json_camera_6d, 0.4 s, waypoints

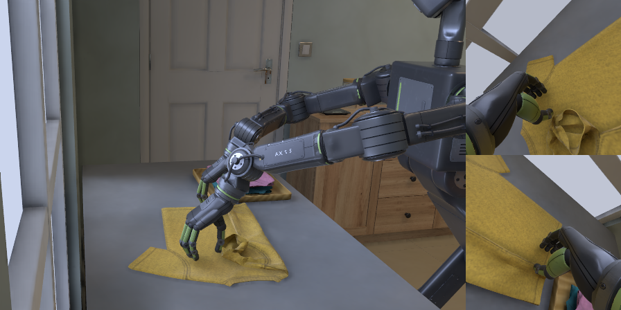R -41 139 1441, 8 96 27, -98 12 -15, 38, tips 15 20 125, 21 74 126, 4 74 125, -13 74 122, -28 76 109. L -61 216 1160, 8 95 30, 98 -13 15, 38, tips 15 -20 125, 21 -74 126, 4 -74 125, -13 -74 121, -27 -75 110. Base. Camera 1331, 4 -96 -27
{"right": {"position": [-0.041, 0.139, 1.441], "rotation": [0.174, 0.253, -0.952, -0.982, 0.122, -0.147], "gripper": 0.038, "thumb": [0.015, 0.020, 0.125], "index": [0.021, 0.074, 0.126], "middle": [0.004, 0.074, 0.125], "ring": [-0.013, 0.074, 0.122], "little": [-0.028, 0.076, 0.109]}, "left": {"position": [-0.061, 0.216, 1.160], "rotation": [-0.181, -0.283, 0.942, 0.980, -0.129, 0.149], "gripper": 0.038, "thumb": [0.015, -0.020, 0.125], "index": [0.021, -0.074, 0.126], "middle": [0.004, -0.074, 0.125], "ring": [-0.013, -0.074, 0.121], "little": [-0.027, -0.075, 0.110]}, "base": [0.000, 0.000, 0.000]}

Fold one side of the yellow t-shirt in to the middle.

{"right": {"position": [-0.069, 0.135, 1.437], "rotation": [0.172, 0.253, -0.952, -0.985, 0.041, -0.167], "gripper": 0.038, "thumb": [0.015, 0.020, 0.125], "index": [0.021, 0.074, 0.126], "middle": [0.004, 0.073, 0.125], "ring": [-0.013, 0.074, 0.122], "little": [-0.027, 0.076, 0.110]}, "left": {"position": [-0.085, 0.211, 1.156], "rotation": [-0.183, -0.285, 0.941, 0.983, -0.054, 0.175], "gripper": 0.038, "thumb": [0.015, -0.020, 0.125], "index": [0.021, -0.074, 0.125], "middle": [0.004, -0.073, 0.125], "ring": [-0.012, -0.074, 0.121], "little": [-0.027, -0.075, 0.110]}, "base": [0.000, 0.000, 0.000]}
